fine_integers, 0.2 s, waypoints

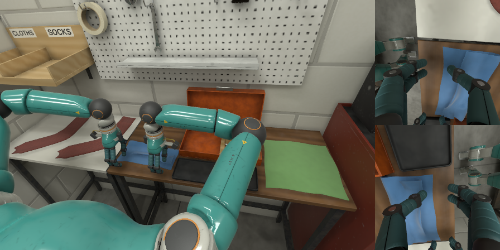R 428 -57 37, -2 1 -100, -99 12 3, 40, tips 0 -29 145, 12 28 147, -12 28 146. L 442 120 37, -1 0 -100, 100 -4 -1, 38, tips 0 28 146, 12 -28 147, -12 -28 147. Base. Camera -34 -280 596, 77 18 -61, 17 -98 -7
42849,-5697,3690,20799,-23378,-371,3989,0,-2935,14522,1152,2767,14670,-1151,2761,14645,44175,12015,3669,-22616,-21698,187,3841,0,2760,14587,1151,-2791,14653,-1151,-2791,14681,0,0,0

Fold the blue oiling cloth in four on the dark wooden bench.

43832,-5783,2762,20605,-23734,-158,2665,0,-2294,14518,1151,1979,14669,-1152,1971,14644,45133,11853,2724,-22584,-21742,164,2216,0,1793,14586,1152,-2000,14651,-1152,-2002,14679,1,-36,-1
